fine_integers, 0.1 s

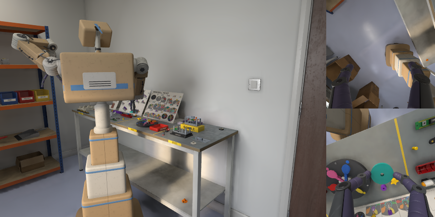R 486 -269 110, 0 0 -100, 99 15 0, 51, tips 0 -30 146, 0 37 146. L 339 353 378, -1 0 -100, 0 -100 0, 126, tips 0 75 146, 0 -74 147. Base. Camera -1450 -9 501, 94 -27 -19, -28 -96 -1
48640,-26934,10977,-20523,-23757,30,5125,0,-3047,14574,0,3737,14610,33851,35286,37810,31412,-6,-83,12610,0,7455,14602,0,-7401,14657,0,0,0

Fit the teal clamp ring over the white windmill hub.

48506,-27029,11008,-20531,-23768,-4,3629,0,-2587,14496,0,3018,14538,33656,35235,37897,31412,-7,-60,12610,0,7456,14602,0,-7401,14657,-2253,-938,364
